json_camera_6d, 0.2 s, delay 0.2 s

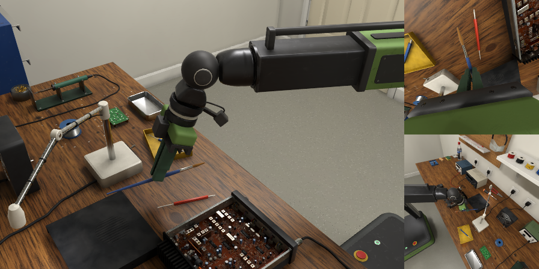R -96 85 878, -37 81 46, 30 57 -76, 7. Camera 669, 0 -80 -60
{"arm": {"position": [-0.096, 0.085, 0.878], "rotation": [0.881, 0.139, 0.453, 0.302, 0.573, -0.762], "gripper": 0.007}}

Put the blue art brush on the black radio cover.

{"arm": {"position": [-0.162, 0.132, 0.805], "rotation": [0.899, 0.351, 0.264, -0.009, 0.616, -0.787], "gripper": 0.000}}
